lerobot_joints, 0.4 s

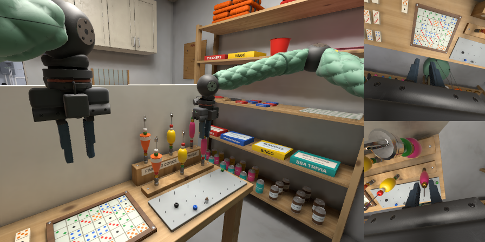R joints 119 32 -116 109 110 -74 66, 715 -64 163, 0 0 -100, 5 -100 0, 22. L joints -45 105 62 125 108 -97 51, 568 410 257, 0 0 -100, 5 -100 0, 24. Torso joints 539. Camera 215 438 401, 77 -58 -25, -60 -80 3
{"right_j1.pos": 118.7, "right_j2.pos": 32.3, "right_j3.pos": -115.8, "right_j4.pos": 109.1, "right_j5.pos": 109.9, "right_j6.pos": -73.6, "right_j7.pos": 65.6, "right_grip.pos": 20, "left_j1.pos": -44.8, "left_j2.pos": 105.2, "left_j3.pos": 62.2, "left_j4.pos": 125.1, "left_j5.pos": 108.0, "left_j6.pos": -96.5, "left_j7.pos": 51.3, "left_grip.pos": 22, "t1.pos": 538.8}

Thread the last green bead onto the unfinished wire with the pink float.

{"right_j1.pos": 119.2, "right_j2.pos": 32.4, "right_j3.pos": -115.4, "right_j4.pos": 109.0, "right_j5.pos": 110.4, "right_j6.pos": -74.4, "right_j7.pos": 65.4, "right_grip.pos": 20, "left_j1.pos": -44.8, "left_j2.pos": 105.2, "left_j3.pos": 62.2, "left_j4.pos": 125.2, "left_j5.pos": 108.0, "left_j6.pos": -96.5, "left_j7.pos": 51.3, "left_grip.pos": 22, "t1.pos": 538.9}
